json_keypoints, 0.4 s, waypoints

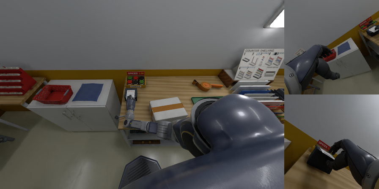R 604 -190 78, 74 -41 -54, 47 -26 84, 29, tips 15 25 125, 23 69 125, 6 69 125, -10 40 66, -22 39 60. L 380 380 397, 35 -13 -93, -87 32 -37, 78, tips 15 0 124, 21 -93 125, 4 -93 125, -13 -94 122, -27 -92 108. Base. Head -29 51. Camera 100 -35 782, 55 -31 -77, -49 -87 0
{"right": {"points": [515.5, -141.1, 142.8, 592.3, -183.6, 57.4, 615.3, -196.6, 98.6], "thumb": [15.1, 25.0, 124.5], "index": [23.4, 69.0, 125.1], "middle": [6.1, 68.8, 125.3], "ring": [-9.8, 40.1, 65.6], "little": [-21.6, 38.7, 59.9]}, "left": {"points": [338.6, 395.1, 508.6, 337.5, 395.3, 378.9, 423.4, 364.3, 415.4], "thumb": [15.3, -0.1, 124.2], "index": [21.3, -93.5, 124.9], "middle": [3.8, -93.4, 125.3], "ring": [-12.6, -93.7, 121.6], "little": [-27.0, -91.6, 108.2]}, "base": [0.0, 0.0, 0.000], "head": [-0.508, 0.884]}

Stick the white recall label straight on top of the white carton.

{"right": {"points": [528.1, -148.5, 143.3, 604.7, -190.8, 57.5, 628.0, -204.0, 99.1], "thumb": [14.9, 24.1, 124.3], "index": [23.9, 69.2, 125.2], "middle": [6.1, 69.0, 125.3], "ring": [-9.9, 40.2, 65.8], "little": [-20.5, 38.7, 59.6]}, "left": {"points": [337.8, 394.8, 508.8, 336.9, 395.1, 379.2, 422.5, 364.1, 415.6], "thumb": [15.3, 0.0, 124.2], "index": [21.3, -93.6, 124.8], "middle": [3.9, -93.3, 124.8], "ring": [-12.6, -93.9, 121.6], "little": [-27.8, -95.1, 106.6]}, "base": [0.0, 0.1, 0.000]}
